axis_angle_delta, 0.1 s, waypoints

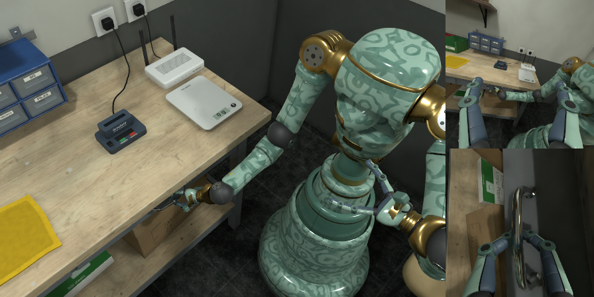R 473 -319 49, 53 -72 -45, 0 -53 85, 0, tips 0 -5 95, 0 -1 93. L 364 115 492, -4 -100 -7, -98 2 21, 83, tips 0 50 96, 0 -49 97. Camera 776 216 1021, -44 -46 -77, -72 69 0

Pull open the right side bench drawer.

right position: -0.1 0.4 0.2; rotation: 0.33 -0.42 0.85 0.1; thumb: 0.0 3.2 -3.3; index: 0.0 -3.1 -4.6
left position: 0.0 0.0 0.0; rotation: -0.40 -0.91 0.05 0.1
